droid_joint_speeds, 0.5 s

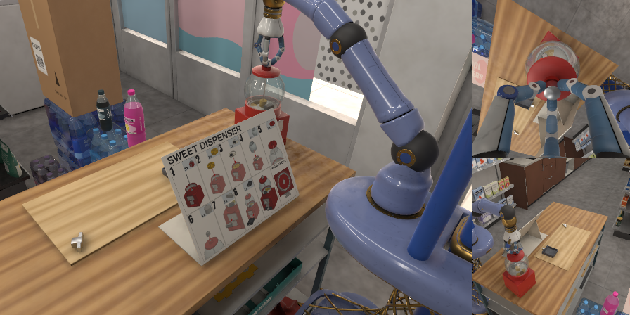R joints 3 44 -17 36 12 100 171, 627 -87 339, 2 -1 -100, -100 7 -2, 22, tips 0 -18 145, 17 10 146, -16 11 145. Torso joints 574. Base. Camera -113 915 766, 54 -63 -56, -74 -67 5

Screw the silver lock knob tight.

[0.00, -0.01, 0.00, 0.03, 0.00, -0.02, 0.02, 0.95, 0.000, 0.000, 0.000, 0.001, 0.003, 0.001, -0.002, -0.002, 0.001, 0.000, 0.000, 0.000, 0.000]
